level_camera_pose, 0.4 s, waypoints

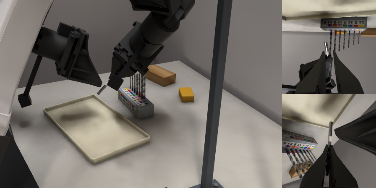R -59 314 722, -42 69 59, -74 -64 21, 5. L -97 325 717, 88 43 20, -29 14 95, 15. Camera 417, 0 44 90, 100 0 0
R485579431458569559426436521005 L476581429588543520471514595015

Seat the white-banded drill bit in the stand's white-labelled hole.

R487581430466572560421443524000 L472584434579559518468513594015
